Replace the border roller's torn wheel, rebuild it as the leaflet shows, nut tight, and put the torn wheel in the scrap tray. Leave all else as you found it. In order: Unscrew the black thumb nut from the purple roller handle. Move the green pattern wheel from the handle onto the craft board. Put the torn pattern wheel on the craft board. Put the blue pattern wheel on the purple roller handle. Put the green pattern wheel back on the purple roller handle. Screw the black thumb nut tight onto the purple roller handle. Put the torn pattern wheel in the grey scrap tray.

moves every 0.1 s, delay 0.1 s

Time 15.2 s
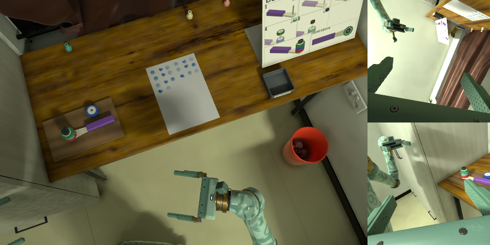C574 R493743267402510514515508598110e569785210 L390729249587517547451510587110e343790202

hold
B501497503
B503491509
R501500500 B506483518
B509473528
B512465537
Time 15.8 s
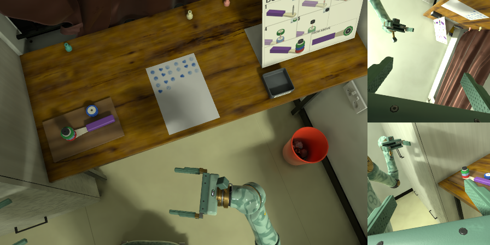C574 R494743270401511510511508599110e572785214 L392729248585516550448510585110e346790200

B515457546
L501499500 B517451552
B519446557
B521441562
B523438566
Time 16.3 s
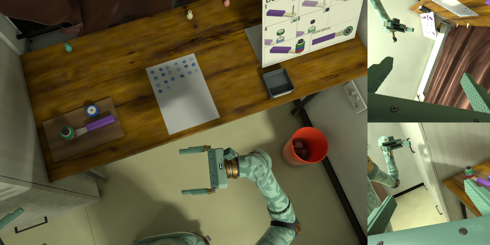C574 R500742285401511491492508599110e586785242 L404729243574516566433510573110e366790188

B524436568
B524436569
B524437567
B523438566
B522441563
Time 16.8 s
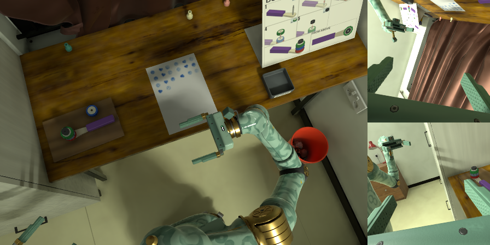C574 R503742306406511466467508594110e597785286 L421729241555516582416510554110e398790179

B520446557
B517451551
B514458544
B512465537
B509473528
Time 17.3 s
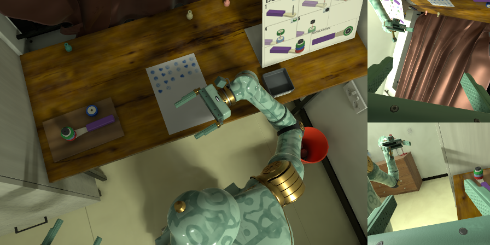C574 R502743323415510449449509586110e598785323 L434729243537517591407510536110e425790177

B506482519
B503491509
hold
hold
hold
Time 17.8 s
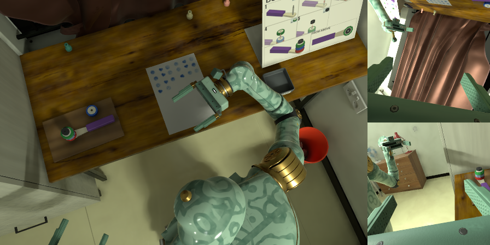C574 R501743327417510445445508583110e596785334 L437729244533517593406510532110e433790177

hold
R493504501501500499460 L499504505498500502460
R483509501501501498460 L497510510495501504460
R471516503502501497460 L493518518491502507460
R461521505503502496474 L491524524488502510480
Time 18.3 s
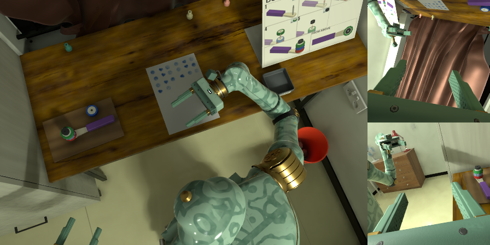C574 R496746327417513445446509584062e594785335 L436732247533523592406508532069e432789176

R455525506505503494500 L491527528486502512500
R453527507505503493500 L491528530485502512500
R453527507506503492500 L490527532486502512500
R452528507507504491500 L491527534486503512500
R455526507507504491500e463494506 L492524534486504511500e468458509
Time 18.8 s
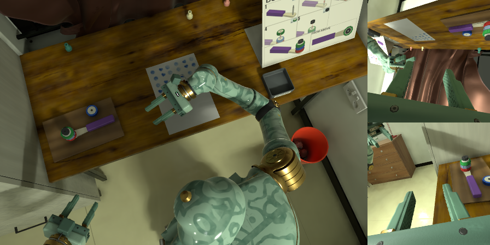C574 R471760330418528450450508586045e578783341 L431747264530552580407496537050e422774171

R458525507507504491500 L492522533487503511500e470464521
R460524507508505490500 L491521533487503510500e473472532
R461523506508505489500 L492519534488504509500e477484543
R460524507509505489500 L492519536487504510500
R459525507509505488500 L491520540486505510500
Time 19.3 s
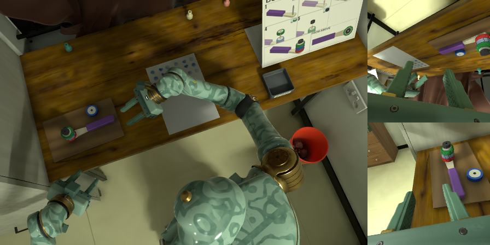C574 R448773334422549461457505590045e558778344 L427759282523575562412490546050e407758185

R463522507509505489500 L490520543485506510500
R473516505507504492500 L488519545485506510500
R484509503505503495500 L486518545485506510500
R494504502 L484517544485506510500
L480516542484507509500
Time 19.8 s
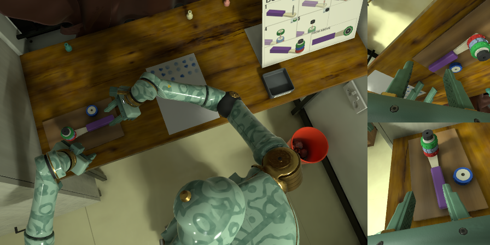C574 R433783337429565472463500593045e542770343 L420770306514592535419490558050e402751218

R501499500500500500500 L474515540484507509500
L468514535485506508500
L462511525486506507500
L461508516488506507500
L469504509492504505500
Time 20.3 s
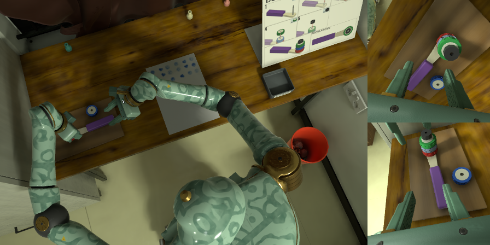C574 R434783337429565472463500593045e541770344 L403779324504600506428499569050e411737248

L481502504496502503500
L492500502
hold
L501498500500500501500
hold
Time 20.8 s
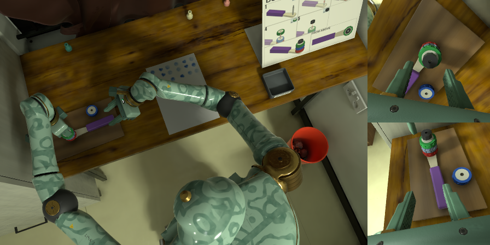C574 R434783337429565472463500593045e541770343 L395780326500600500430500571050e417732257

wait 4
R500499499
hold
hold
L498504498
L497509497
L497514497
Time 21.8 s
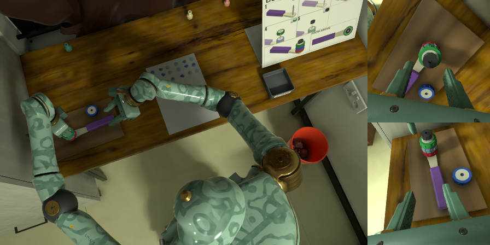C574 R433783337429565472463500593045e541770343 L395780325500600500430500571050e417733257

L498516498
L500513499
L500508499
L501504499
hold
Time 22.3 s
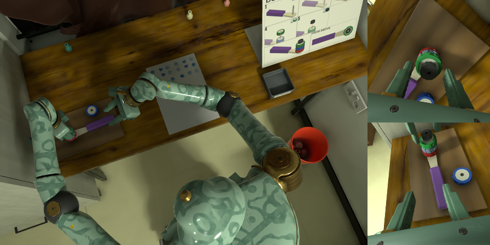C574 R433783337429565472463500593045e541770343 L394787325500600500430500571050e417737256

L500499500
L500499500500500500464
hold
hold
hold
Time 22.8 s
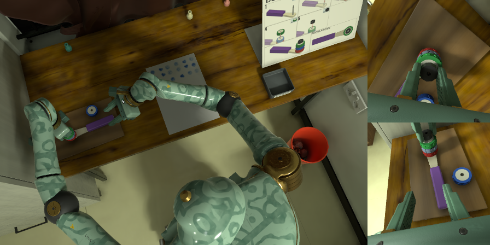C574 R433783337429565472463500593045e541770343 L394788325500600500430500571025e417737256

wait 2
L506499500e499505498
L512499500
L519499499
L524499498
L521499497
